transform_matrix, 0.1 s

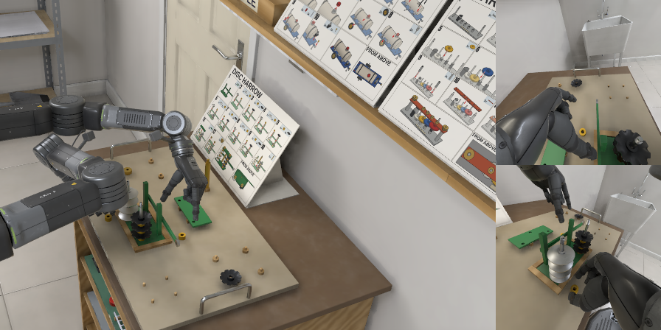R 426 64 60, 41 10 -91, 26 -97 1, 17, tips 15 24 125, 15 69 125, 7 44 74, -10 40 66, -21 39 60. L 582 -83 128, -38 -18 -91, -43 90 0, 71, tips 15 12 123, 15 -106 124, 7 -44 74, -10 -41 66, -21 -39 60. Base. Camera 64 -1255 1157, 43 70 -56, 88 -46 9
right matrix: 0.875 0.261 0.409 0.426 0.239 -0.965 0.104 0.064 0.422 0.007 -0.907 0.060; gripper: 0.017; thumb: 0.015 0.024 0.125; index: 0.015 0.069 0.125; middle: 0.007 0.044 0.074; ring: -0.010 0.040 0.066; little: -0.021 0.039 0.060
left matrix: -0.819 -0.428 -0.382 0.582 -0.387 0.904 -0.183 -0.083 0.424 -0.002 -0.906 0.128; gripper: 0.071; thumb: 0.015 0.012 0.123; index: 0.015 -0.106 0.124; middle: 0.007 -0.044 0.074; ring: -0.010 -0.041 0.066; little: -0.021 -0.039 0.060
base: 0.000 0.000 0.000

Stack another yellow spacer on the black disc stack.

right matrix: 0.875 0.261 0.409 0.425 0.239 -0.965 0.104 0.063 0.422 0.007 -0.907 0.056; index: 0.015 0.070 0.125; middle: 0.007 0.044 0.073; ring: -0.010 0.041 0.066; little: -0.021 0.039 0.059
left thumb: 0.016 0.011 0.123; index: 0.015 -0.106 0.123; middle: 0.007 -0.044 0.073; little: -0.021 -0.039 0.059
